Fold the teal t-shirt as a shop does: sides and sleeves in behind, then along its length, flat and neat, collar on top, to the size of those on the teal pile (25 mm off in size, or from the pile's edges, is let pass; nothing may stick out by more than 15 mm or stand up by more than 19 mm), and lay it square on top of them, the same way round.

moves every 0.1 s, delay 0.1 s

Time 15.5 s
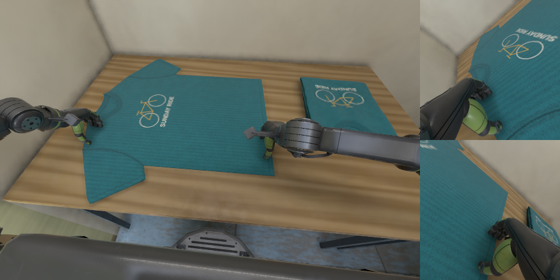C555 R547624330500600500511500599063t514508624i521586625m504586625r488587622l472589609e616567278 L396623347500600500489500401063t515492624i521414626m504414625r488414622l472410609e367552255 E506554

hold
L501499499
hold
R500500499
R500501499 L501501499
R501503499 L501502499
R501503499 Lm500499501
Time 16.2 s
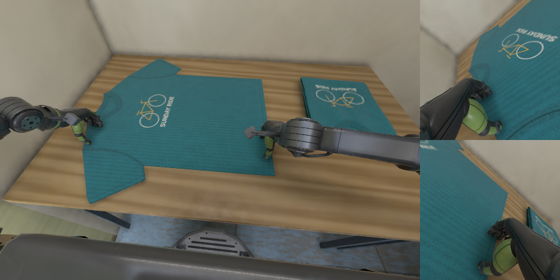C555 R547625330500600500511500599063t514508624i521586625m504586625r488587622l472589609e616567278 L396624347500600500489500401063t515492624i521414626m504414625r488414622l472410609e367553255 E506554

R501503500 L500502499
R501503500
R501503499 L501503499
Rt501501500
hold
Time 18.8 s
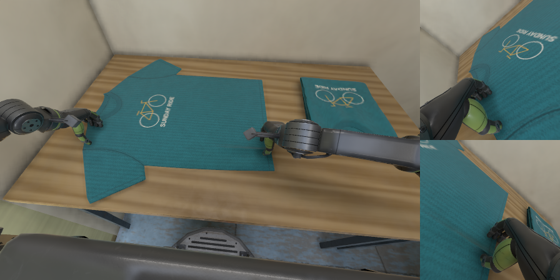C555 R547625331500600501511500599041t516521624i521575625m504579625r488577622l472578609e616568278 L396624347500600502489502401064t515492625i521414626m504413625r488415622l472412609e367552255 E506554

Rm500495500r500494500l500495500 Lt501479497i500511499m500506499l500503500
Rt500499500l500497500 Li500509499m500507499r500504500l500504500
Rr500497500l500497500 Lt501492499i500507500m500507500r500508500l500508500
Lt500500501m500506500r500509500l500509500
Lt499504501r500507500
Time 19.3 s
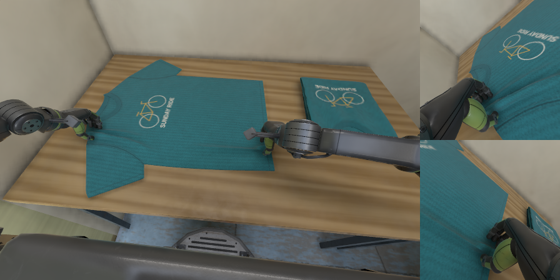C555 R547625331500600501511499599037t515521624i521572625m504574625r488568622l472570609e616568278 L396624347500600503489503401035t516473623i521424625m504422625r488424622l472422609e367552255 E506554

Rt500499500 Lm500504501r500505500l500505500
Li500503500r500504500
Lt500503501l500503500
Lm500502500
Lm500502500r500501500l500502500
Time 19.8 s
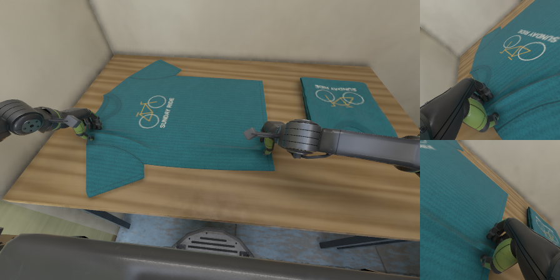C555 R547625331500600501511499599037t515521624i521572625m504574625r488568622l472570609e616568278 L396624347500600503489503401034t516475624i521427625m504426625r488432622l472430609e367552255 E506554

Lr500501500
Li500502500m500502500r500501500
Rt500499501 Lr500501500
hold
Lr500501500l500501500
Rm500499500
Rt500510498i500494499m500496499r500499500l500499500 Lt500491498i500507499m500504499
R501503499t502525493i500486497m500491498 Lt502476493i500515497m500509498
Rt504539485i499479494m500488497 L500503498t504463484i499522493m500513496r500501500l501501500
Rt504533485i499481494m500488498r500497500l501497500 Lt504468484i499521493m500512497r500503500l501503500
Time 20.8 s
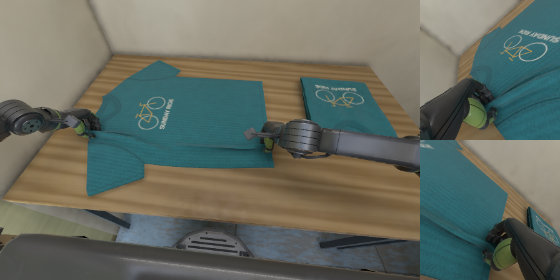C555 R547626330500600500511500599004t517544618i521560622m504565623r488567622l472569609e616568277 L396624347500600503489503401003t517455618i521438623m504436623r488434622l472432609e367552255 E506554

R500501499t502521490i499485495m500490498r500495500l501495500 L500502498t502478489i499517494m500509498r500505500l500505500
R500502499t503520489i500483494m501491498r500495500l500494500 L500502498t502478489i500518494m500508498r500504500
Rt503522488i500481493m501491497r500495500l500495500 L500503499t503477487i500520493m501509497r500504500l500504500
R501503499t503523487i500480492m501490497r500495500l500495500 Lt503476486i499521492m501511497r500504500l500504500
Rt503524487m500490497 Li498522492r500504500l500504500
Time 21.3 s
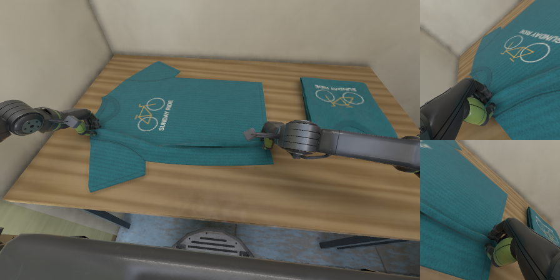C555 R547626331500600501511499599001t518545619i522560624m505561624r488559622l472561609e616568278 L396624347500600503489503401000t518454619i522439624m504439624r488440622l472439609e367552255 E506554

Ri498479492m500489496r500497500l500497500 Lt502474485m500511496
Rt502525486i497478492m500488496r500498500l500498500 Li499523491m500511496r500503500l500502500
Rt503526485r500498500l500498500 Lt503472484l500502500
R501503499i501477491m501488496r500498500l500498500 L500503498i500524490m501511495r500503500
Rt504528484i501476490r500498500l500498500 Lt504472483m501511495l501502500
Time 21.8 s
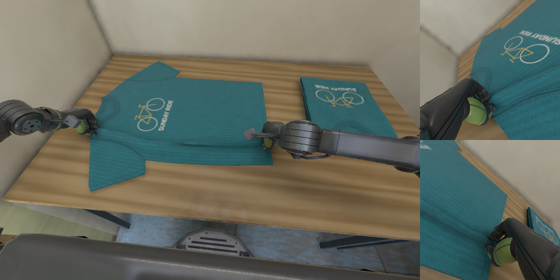C555 R547626331500600501510499599000t516544620i517559625m504558624r488555622l472557609e616568278 L396624347500600503489503401000t518454620i520439625m504441624r488444622l472442609e367552255 E506554

Rm500488495r500498500l500498500 Lt503472483i500525490m501512495r500502499
Rt504530483i503476489m500488495r500498500l500498500 Lt500471482r500503499
Rt503530483i501475489r500498500 Ll500501500
Ri499475489m501488495l500499500 Lt503470482i499526489m500512495r500502500
R500503500t502530482i499474489r500499500l500499500 Ll500501500
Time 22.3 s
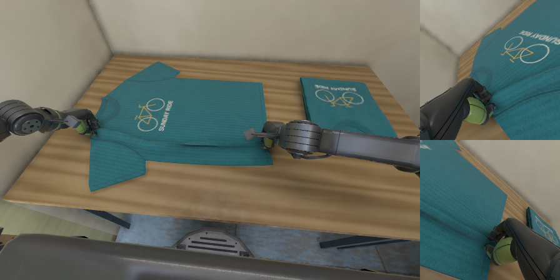C555 R547625331500600501511499599000t518545621i520560626m503556624r488552622l472554609e616568278 L396624347500600503489503401000t518455620i520439626m505442625r487446622l473444609e367552255 E506554

Rr500499500l500498500 Ll500501500
Rt502531481i498473488m501490495r500498500 L500504499t502469481i497526488m500513494r500502500l500502500
hold
R500503499t502532481i498473488 L500503499
Rm502491496l500499500 Li498527488
Ri498472487r500499500
Rt502532480
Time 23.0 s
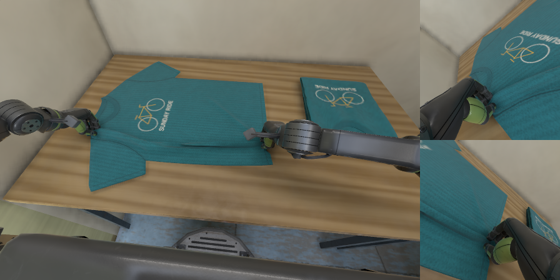C555 R547625331500600501511499599000t519545621i521559626m504552624r488550622l472552609e616568278 L396624347501600503489503401000t518455621i521439626m503442625r487447622l472446609e367551255 E506554

hold
R500502500
L499504499
R500503500
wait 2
R501500500 L499501500
R501498501 L499498501
R501493503 L499494503
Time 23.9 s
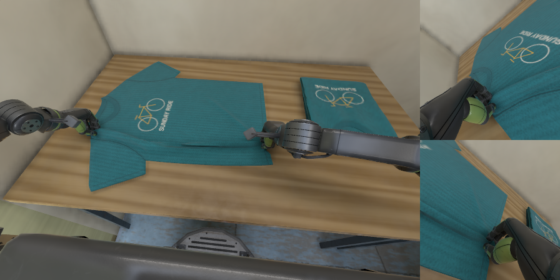C555 R547625331500600501511499599000t520545621i522559626m505552624r488549622l472552609e616568278 L396624347500600503489503401000t518455621i520439626m503442625r487447622l472446609e367551255 E506554

R502488505 L499489504
R503485506 L500485506499500500500r500501499
R503483506501500499500 L500482507
R502481508 L501480508
R502479510501500500500 L501478510
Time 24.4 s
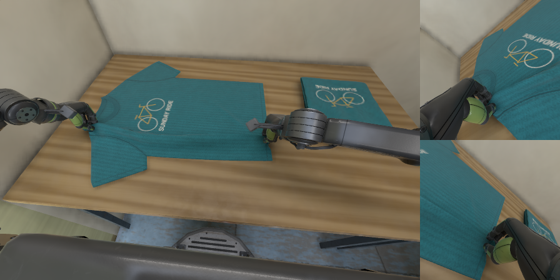C555 R548618333501600501511499599000t520545621i522560626m505552624r488549622l472552609e616564278 L396617350500600501489501401000t518455621i520439626m503443625r487448622l472446609e367554256 E506554

R502478512502500500500 L502478513502500500500
R502477514502500500500 L503477514
R502477515502500500500m500490495 L503477515502500500500
R502478515502500500500 L503477516503500500500
R502479515503500500500 L503478517
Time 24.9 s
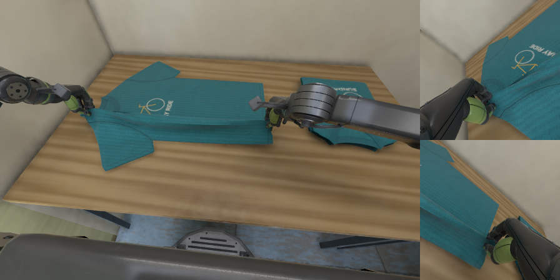C555 R549606341501600504511496599000t520545621i522560626m505552624r488549622l472552609e615558281 L397606358501600504489504401000t518455621i520439626m503443625r487448622l472446609e369563261 E506554

R503479516503500500500t502533480l501499500 L503478517502500501500
R503480517502500500500 L503478517503500500500
R503479517502500500500 L503479517
R502479516503500500500i497470487r500499500 L503479517502500500500
R502480516503500500500 L503479517503500501500
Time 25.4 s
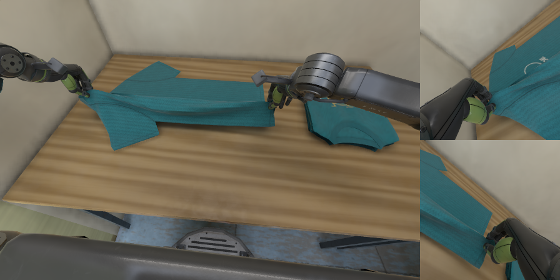C555 R550596351501600508510492599000t520545621i522560627m505552624r488549622l473551609e613554283 L398595367501600508489508401000t518455621i520439626m503443625r487448622l472446609e374571272 E506554

R503481517503500500500 L503479516503500501500
R503480517t501534479m500490495r500499500l500499500 L503480517503500500500
R503480516502500500500i496470486m500490495 L503480517503500500500
R502481516503500500500 L503480517503500500500
R502481517503500500500t501535478m501491495r500499500l500499500 L503480517503500500500
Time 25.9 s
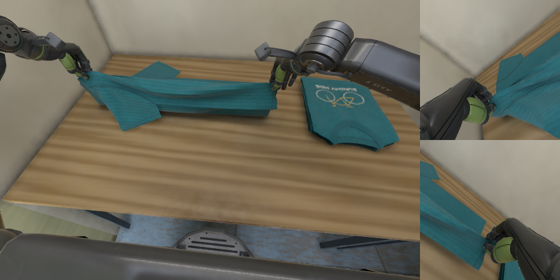C555 R551585361501599512510487599000t520545622i523560627m503549623r488548622l473550609e610550286 L399584377501599513489513401000t518455621i520439626m503443625r487448622l472446609e380572282 E506554

R502481517503500499500i496469486 L502480517
R502481518503500499500m502492496 L503480518503499500500
R503481518503500500500i496468485 L503481518503499500500
R503482517503500500500 L503481517503500500500t503469481
R503482517503500500500 L503481517503500500500
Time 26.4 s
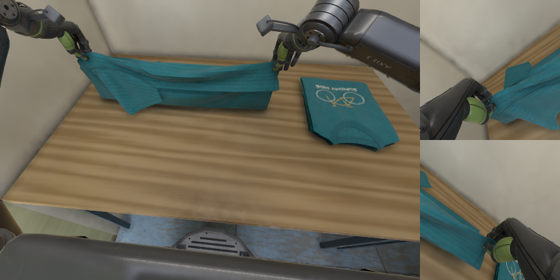C555 R552576371502598517510483598000t520545622i522560628m505548623r488547622l473549609e606546289 L400575387502599517490517402000t518454621i520439626m503443625r487448622l472446609e386569293 E506554

R503482517503500500500 L503482517503500500500
R503484516503500500500 L503483516503500500500
R502486514 L502485515r500501500
R501488512502500500500 L502487512502500500500m502513494
R502490510 L502489509502500500500
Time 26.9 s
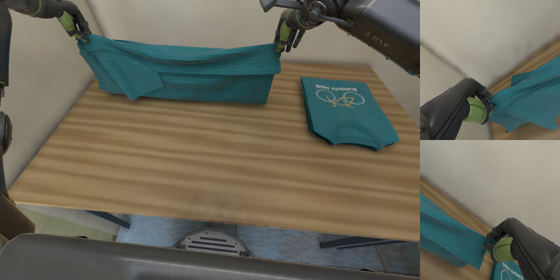C555 R553567381502598521510479597000t521545622i523560628m505548623r488547622l473549609e601543292 L401566397502598521490521403000t518454621i520439626m503442625r487448622l472446609e393564301 E506554

R502491507502501500500 L502491508502500501500
R502493505 L502493506
R502495504501500500500 L502494503501500500500
L501496501
hold
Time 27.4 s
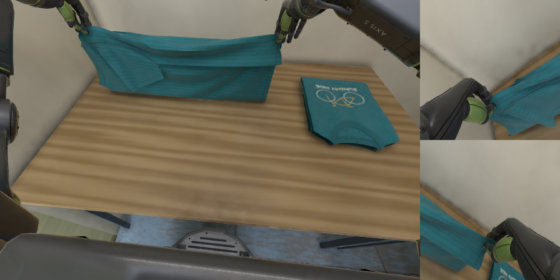C555 R554564385503597523510477597000t521545622i523560628m505548623r488547622l473549609e600542293 L401563401502597523489523403000t518454621i520439626m505442625r487449622l472446609e396562303 E506554

hold
hold
hold
hold
L501498498
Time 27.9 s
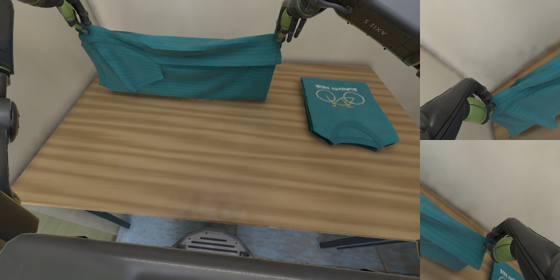C555 R554564385503597523510476597000t521545622i523560628m505548623r488547622l473549609e600542294 L401563401502597523489523403000t518454621i520439626m505442625r487449622l472446609e396562303 E506554

R502499498
hold
hold
hold
hold
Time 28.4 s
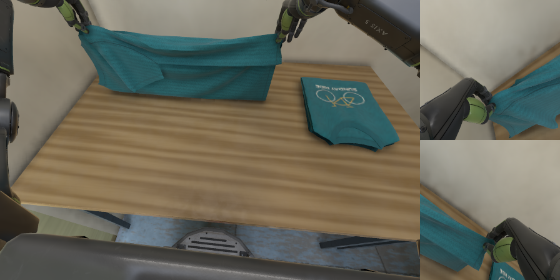C555 R554564384503597523510476597000t521545622i523560628m505548623r488547622l473549609e600542293 L401563401502597523489523403000t518454621i520439626m505442625r487449622l472446609e396562303 E506554

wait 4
R501500497 L501499496
R501501494 L501501494
R501503491 L500503492
R502505489 L499504489
R502507487499500500500 L498505487
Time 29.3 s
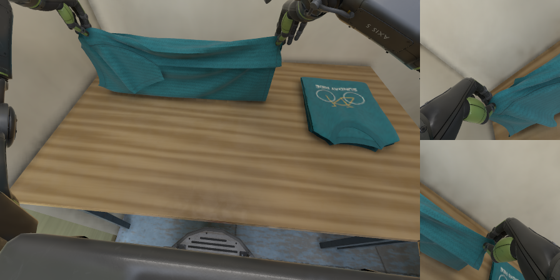C555 R554566381503597523510476597000t521545622i523560628m505548623r488547622l473549609e602543292 L401565398502597523490523403000t518454621i520439626m505442625r487449622l472446609e393564300 E506554

R501508485 L498507485
R501509484 L498509484499500499500
R501510484 L498510483
R501510484499500501500 L498510484
R500510484 L499509484
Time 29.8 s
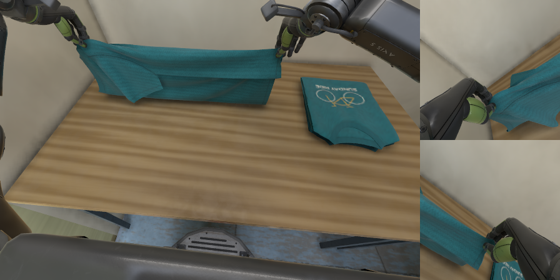C555 R554572374503597522510478597000t521545622i523560628m505548623r488547622l473549609e607546289 L399570390503597522489523403000t518454621i520439626m505442625r487449622l472446609e387569293 E506554

R500511484 L499510484499499500500
R500512485 L499510484
R500511485499500500500 L499510485499500500500
R500511485 L499511485
R499512485499500500500 L499511485
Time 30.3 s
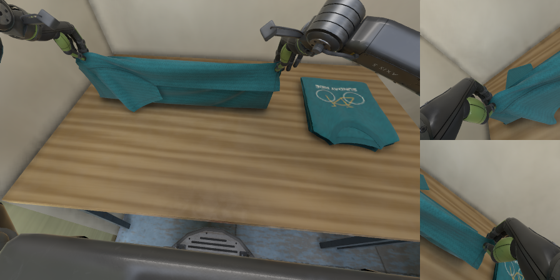C555 R553578366502598521510479597000t521545622i523560628m505548623r488547622l473549609e610549286 L399577382502598521490521403000t518454621i520439626m505442625r487449622l473446609e381572284 E506554

R500512485 L499511485499500500500
R500511485499500500500 L499512485
R500512485 L500512485
R500513486 L499512485e490496482
R500513486499500500500 L499512486499500500500e491494484
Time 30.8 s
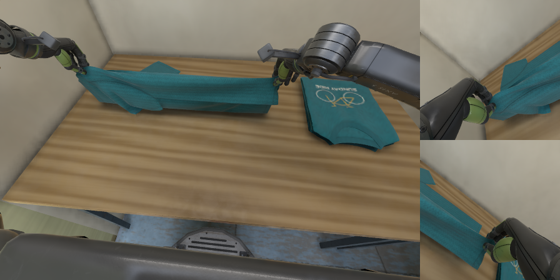C555 R552585358502598520510480597000t521545622i523560628m505548623r488547622l473549609e613552283 L398584375502598520490521403000t518454621i520439626m505442625r487449622l472446609e375572275 E506554

R499512487 L499512487
R500511488 L499511488
R501508490499501501500 L500508491
R501505493 L501504493
L500501496
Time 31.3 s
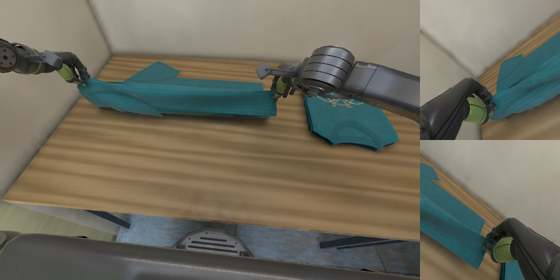C555 R552591353502598519511481598000t521545622i523560628m505548623r488547622l473549609e615554281 L397590370502598520489520403000t518454621i520439626m505442625r487449622l472446609e372570269 E506554

R500500498 L500500498499500500500
hold
R501499499
L501498499
hold
R501499499
hold
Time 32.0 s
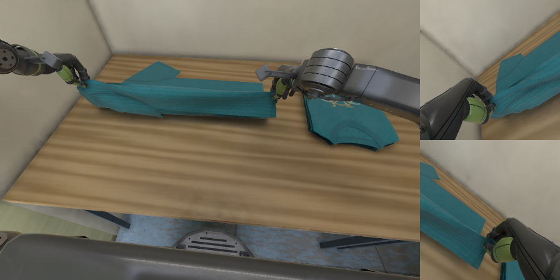C555 R551591353502598519511481598000t521545622i523560628m505548623r488547622l473549609e615554281 L397590370502598519490519402000t518454621i520439626m505442625r487449622l472446609e372569268 E506554

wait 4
R501502498501500500500 L501501498501500500500
R501506497 L500505497502500500500
R501510495502500500500 L499509495502500500500
R501512493503499500500 L499512493503499500500
R501513491503499500500 L499513491503499500500
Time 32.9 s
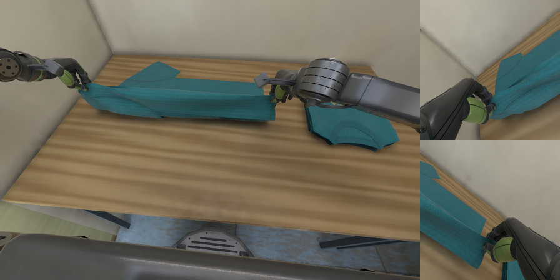C555 R551596352502598521510478597000t521545622i523560628m505548623r488547622l473549609e616557280 L397594368502598522490522403000t518454621i520439626m505442625r487449622l472446609e370567263 E506554

R502513491503500499500 L498512490503500500500
R501513490503500499500 L498511490503500500500
R501512489503500500500 L499511489503500500500
R501511489503500500500 L499510488503500500500
R500510488 L499509487
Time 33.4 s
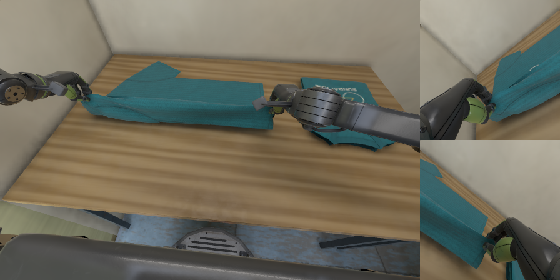C555 R551603347503596527509473596000t521545622i523560628m505548623r488547622l473549609e618561277 L396601363502596527490527404000t518454621i520439626m505442625r487449622l472446609e367554256 E506554

R500510487501500500500 L499509486501500500500
R500510486 L499509485
R500509484 L499508484501500500500
R500508482501501500500 L499506483
R500507481e503501496 L499506482
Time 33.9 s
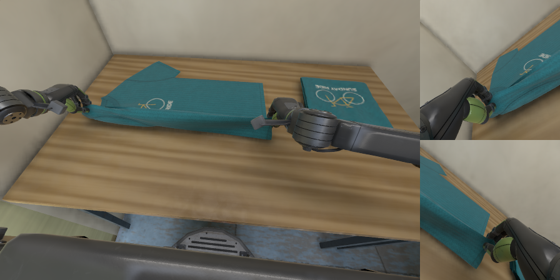C555 R551608339503596529510471595000t521545622i523560628m505548623r488547622l473549609e619565274 L395607356503596528489529405000t518454621i520439626m505442625r487449622l473446609e367541252 E506554

R499507482e502501497 L499505482501499500500
R499504487 L500504486
R500503490500500500500 L500502491
L500501495
hold
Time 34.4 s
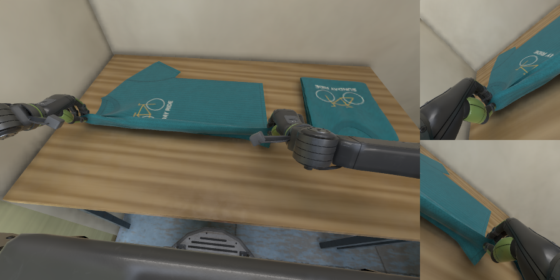C555 R550611333503596529510471595000t521545622i523560628m505548623r488547622l473549609e620566273 L395609350503596529490529405000t518454621i520439626m505442625r487449622l472446609e368538249 E506554

hold
L501499499500500500500
R501499499
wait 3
L500498500
hold
L500499500
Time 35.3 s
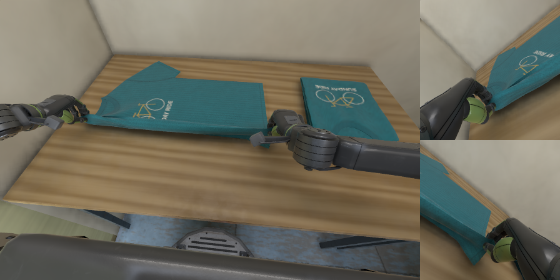C555 R550611333503596529510471595000t521545622i523560628m505548623r488547622l473549609e620566273 L395609350503596529490529405000t518454621i520439626m505442625r487449622l472446609e368538249 E506554

hold
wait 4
R501500497 L501498497
R501500494499500500500 L500499494499500500500
R500501491 L499500491
R500501489499500501500 L500500489498501500500
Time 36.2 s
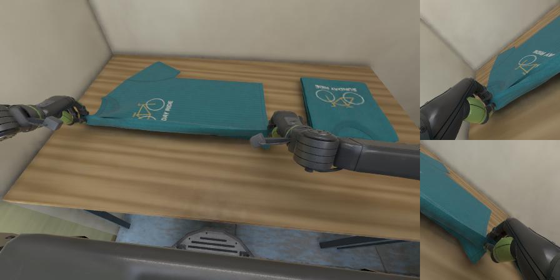C555 R550611331503596528510472595000t521545622i523560628m505548623r488547622l473549609e620566273 L394610348503596528490528405000t518454621i520439626m505442625r487449622l473446609e368537247 E506554

R500501488498500501500 L500500489
R500501489498500500500 L499500489498500500500
R500501489498500500500 L500500489498500500500
R500501489498500501500 L500500488498500501500
R500501489498500501500 L499500489498500501500
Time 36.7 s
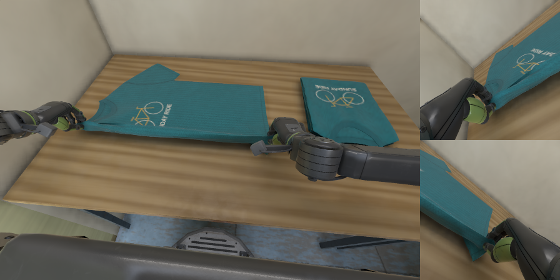C555 R549612325502597525510475596000t521545622i523560628m505548623r488547622l473549609e621566272 L394611342503597525490525404000t518454621i520439626m505442625r487449622l473446609e369532245 E506554

R500501490498500500500 L500501490
R500501492 L500500492499500500500
R500500495499500500500 L500499495
R501500497 L500499497499500500500
hold
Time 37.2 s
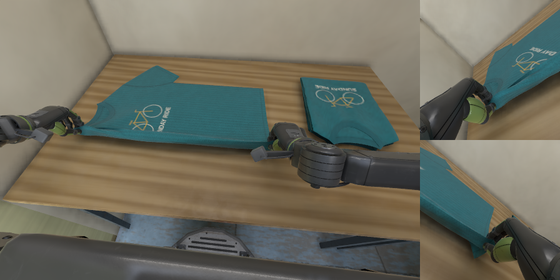C555 R549613322502597523510477597000t521545622i523560628m505548623r488547622l473549609e621567272 L393611338503597523489523403000t518454621i520439626m505442625r487449622l473446609e369530243 E506554

hold
hold
R501499500
hold
R501499501
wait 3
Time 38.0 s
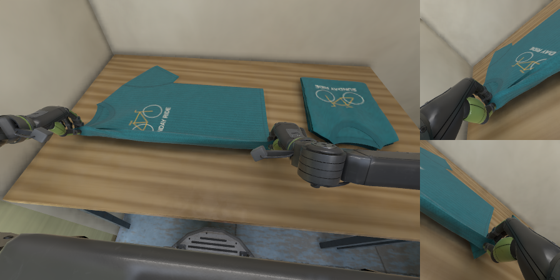C555 R549613322502597523510477597000t521545622i523560628m505548623r488547622l473549609e621567272 L393611338503597522489522403000t518454621i520439626m505442625r487449622l473446609e369530244 E506554

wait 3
B497500500
B487500501
B473500502
B466500503
B470500503
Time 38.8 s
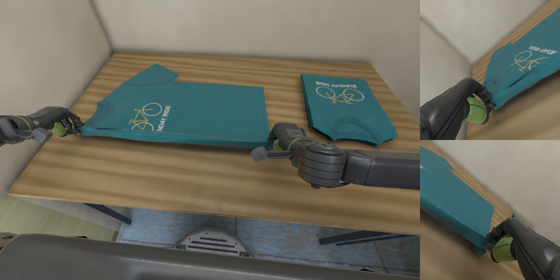C555 R548613321502597523510477597000t521545622i523560628m505548623r488547622l473549609e621567271 L393611337503597522489522403000t518454621i520439626m505442625r487449622l472446609e369529242 E506554

B483500502
L502502505
hold
hold
hold
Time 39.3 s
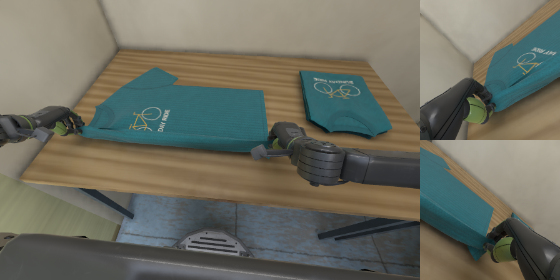C555 R549613322502597522510478597000t521545622i523560628m505548623r488547622l473549609e620567271 L394612339503598522489522403000t518454621i520439626m505442625r487449622l473447609e369530243 E506554

hold
hold
hold
hold
hold
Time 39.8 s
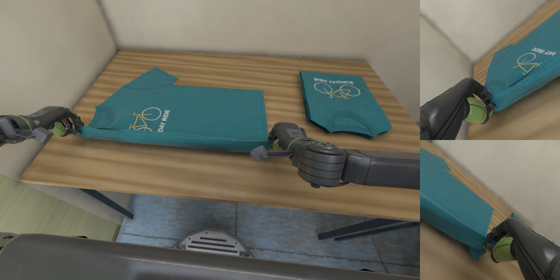C555 R549613322502597523510477597000t521545622i523560628m505548623r488547622l473549609e621567272 L393611338503597522489523403000t518454621i520439626m505442625r487449622l473447609e369530244 E506554

hold
hold
hold
R501499499501498500500
R501499499501496500500
R502500499502493501500
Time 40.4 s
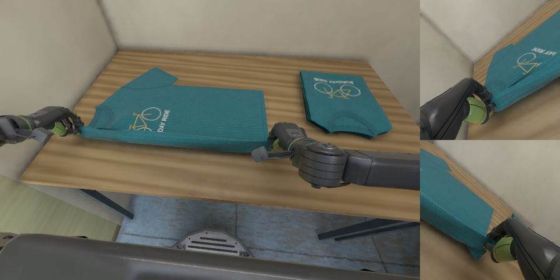C555 R548613322502597523507477597000t521545622i523560628m505548623r488547622l473549609e621566270 L393611338503597522489522403000t518454621i520439626m505442625r487449622l473447609e369530243 E506554

R502500500503491501500
R502500499503492501500
R501500499503493501500e507503485
R499500499502493501500e506521480
R501499499503492501500e504533471
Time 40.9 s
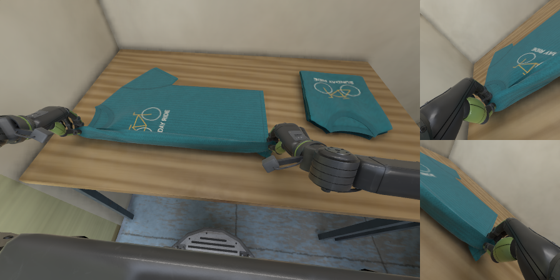C555 R548613322496596528493472596000t521546622i523560628m505548623r488547622l473549609e625570261 L393611338503597522489522403000t518454621i520439626m505442625r487449622l473447609e369530244 E506554

R504499499504491501500e505529466
R505499499505489501500e507512469
R503500499505488501500e508497476
R502500499504488501500
R502500500504488501500
